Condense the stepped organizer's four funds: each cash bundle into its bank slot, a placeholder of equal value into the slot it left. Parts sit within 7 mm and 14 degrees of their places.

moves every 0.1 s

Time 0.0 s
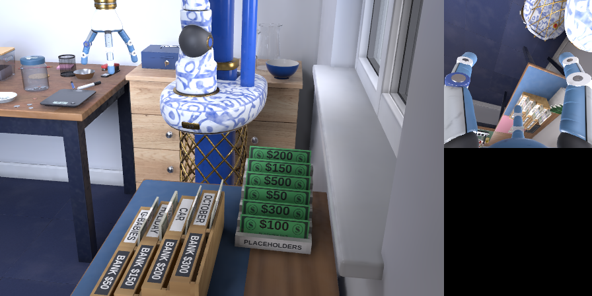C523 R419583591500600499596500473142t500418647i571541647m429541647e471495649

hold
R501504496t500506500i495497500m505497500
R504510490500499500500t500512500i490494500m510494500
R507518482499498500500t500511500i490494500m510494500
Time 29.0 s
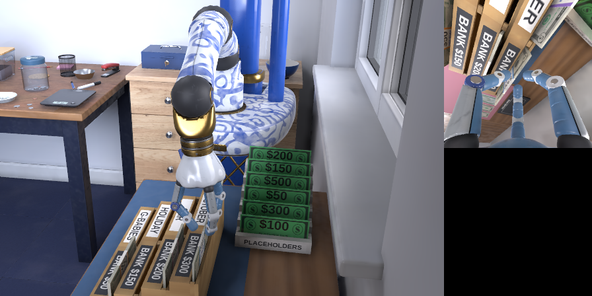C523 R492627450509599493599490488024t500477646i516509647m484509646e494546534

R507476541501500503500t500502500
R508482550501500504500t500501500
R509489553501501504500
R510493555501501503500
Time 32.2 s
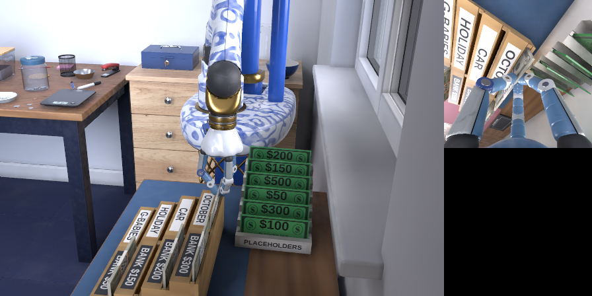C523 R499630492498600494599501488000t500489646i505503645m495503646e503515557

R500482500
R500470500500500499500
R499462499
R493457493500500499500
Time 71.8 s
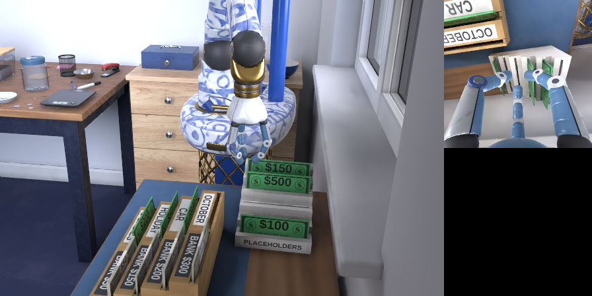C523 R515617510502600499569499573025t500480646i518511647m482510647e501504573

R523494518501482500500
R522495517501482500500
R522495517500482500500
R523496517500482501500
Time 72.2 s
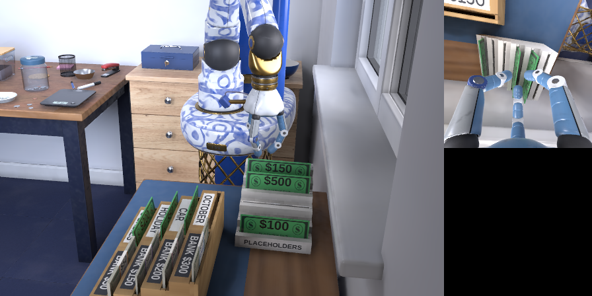C523 R525615518501600500546500589025t500480646i518511647m482510647e503502578

R523497518500482501500
R523500517500482500500
R522504517500482500500
R517507513501484500500
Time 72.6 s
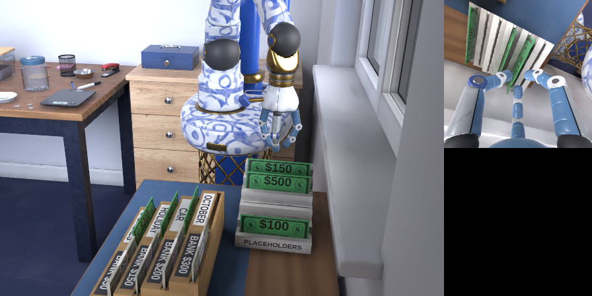C523 R534616526500600500521500598025t500480646i518511647m482510647e505501581

R510510507501489500500
R504510503500494500500
hold
hold
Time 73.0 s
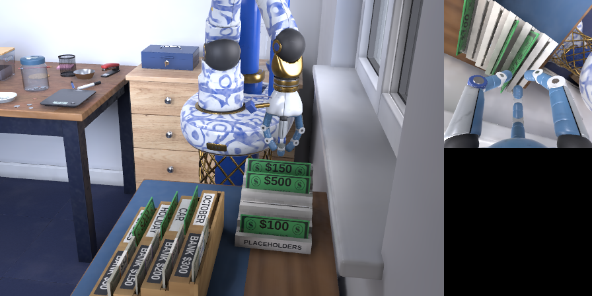C523 R536619527500600500513500599025t500480646i518511647m482510647e506502579

hold
hold
hold
R499507498e504502497
R498514497500501499500t500503500i497498500m502499500
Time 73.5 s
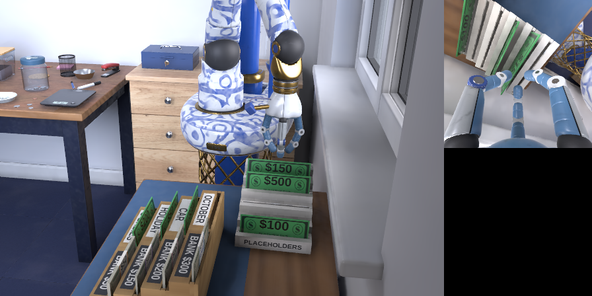C523 R536621526500600500513500599025t500480646i518511647m482510647e506502578

R499518497t500505500i495497500m504498500
R498518498i495497500
R499515500t500505500i495497499m504497500
R500510501t500505500i495497499m504497500
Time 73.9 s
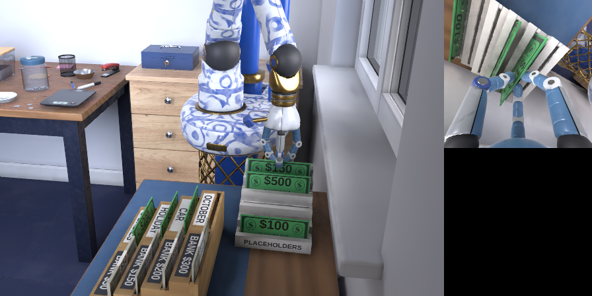C523 R535628526501600500514500599013t500486647i512507647m486508647e508505573

Rt500505500i495497500m504497500
R500501500t500505500i496497500m505498500
Rt500499500i496497500m505498500
Rt500499500i500499500m505497500
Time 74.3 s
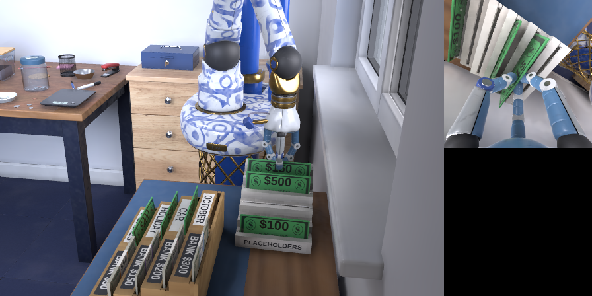C523 R535629526500600500514500599005t500488647i508505647m491506647e508505573

Rm505496499
Rt500505498i494496497m505496497
Rt500514493i483490489m515491489
Rt500522487i474485480m524486480
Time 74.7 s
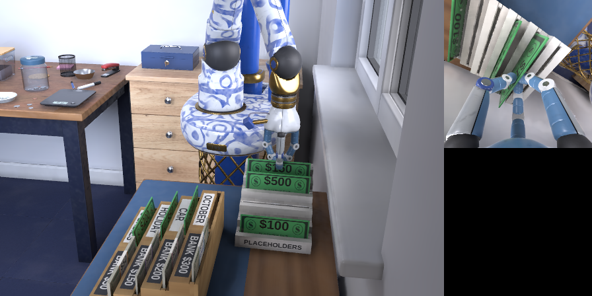C523 R535629526500600500514500599000t500489646i506504646m494504646e508505573

R500499500t500523486i473484477m526485477
R500491500
R500482500t500522486
R499473500
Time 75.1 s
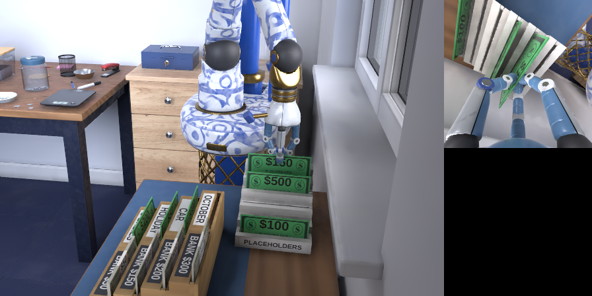C523 R535623526500600500514500599000t500490646i505503646m495504646e507504575

R497469498500502500500
R494472494500508500500
R491478490501514499500
R488485487501518499500
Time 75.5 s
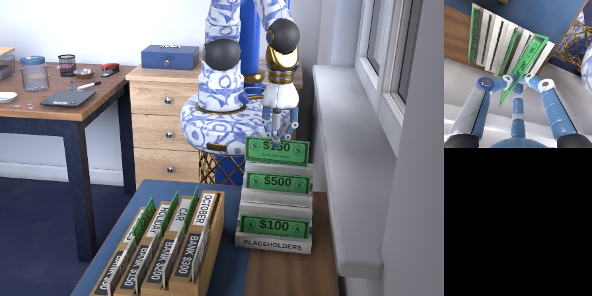C523 R533612523502600500528499596000t500490646i505503646m495504646e505501581

R485491484500519499500
R483496482500518499500
R482500481501518500500
R483502481500518500500
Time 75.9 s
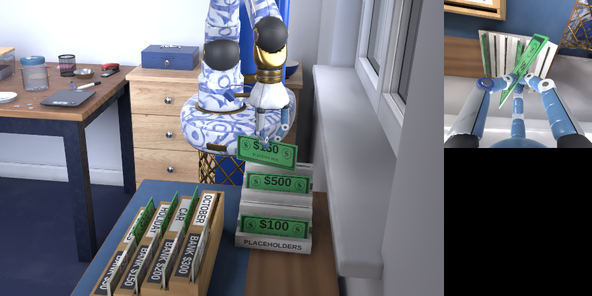C523 R525611515502600501554498584000t500490646i505503646m495504646e503501579

R483502481500519499500
R483502482500518499500
R482502482500518500500
R483502482500518500500
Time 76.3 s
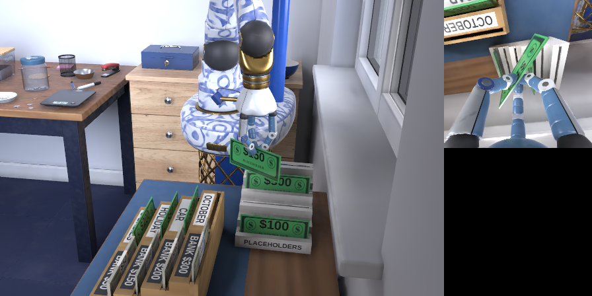C523 R518612507504600500574497567000t500490646i505503646m495504646e502504574

R482502482500518499500
R482501481500518499500
R483501482500518500500
R483502482500518500500
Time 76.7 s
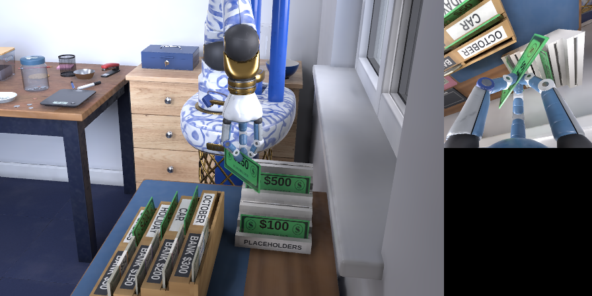C523 R511613500505600500588496547000t500490646i505503646m495504646e500507568

R482502482500518499500e500507488
R482502482500518499500
R483502482500518499500
R483504482500518500500
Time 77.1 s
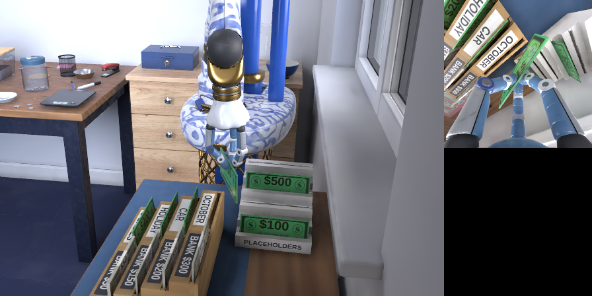C523 R503614491506600499598494518000t500490646i505503646m495504646e500510563

R483505482500518500500
R485510484500518499500
R487514487500518499500
R492515491499514500500
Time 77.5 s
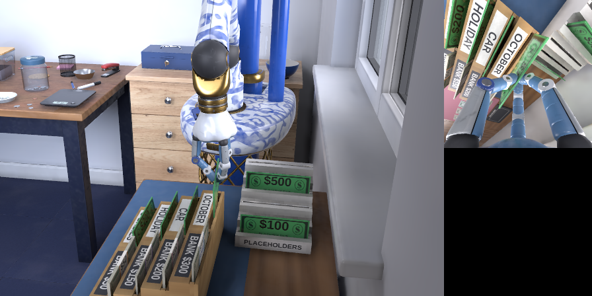C523 R497619484506600498599493492000t500490646i505503646m495504646e498515557

R497513496499508500500
R499507500500504500500
hold
hold
hold
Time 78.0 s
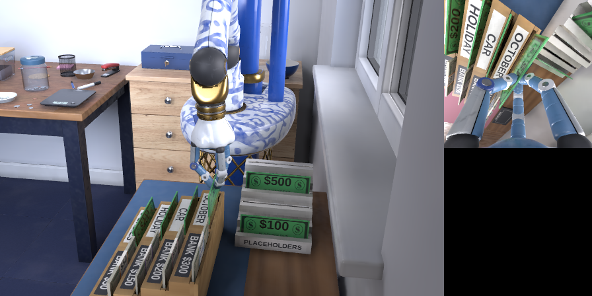C523 R496622484506600497599493486000t500490646i505503646m495504646e499517555

hold
R500501500
R500503501501500501500
R500504502
R501505502501501501500
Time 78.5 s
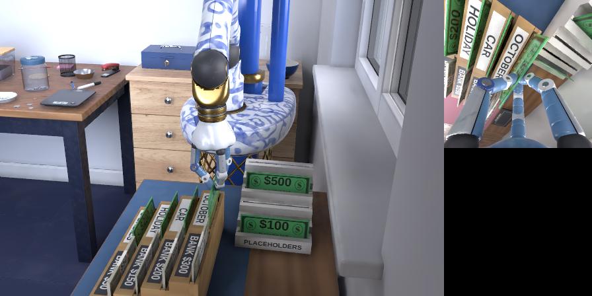C523 R496623484505600498599495486000t500490646i505503646m495504646e499517554

R500505501
R500505500
R500505500
R500505501
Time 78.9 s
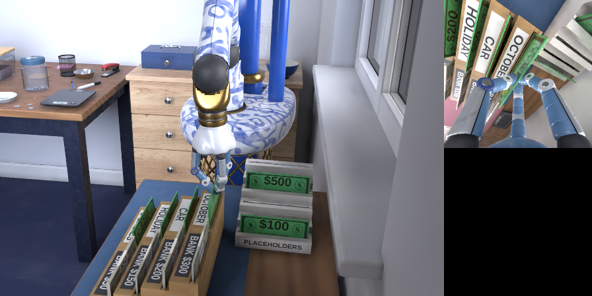C523 R496625484505600499599495486000t500490646i505503646m495504646e499518553

R500505501
R500505500
R500505500
R500505500
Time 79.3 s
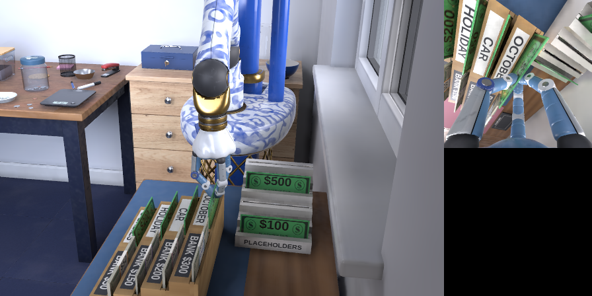C523 R496628484505600499599495486000t500490646i505503646m495504646e499519552

R500505500
R500506500
R500506500
R500505500
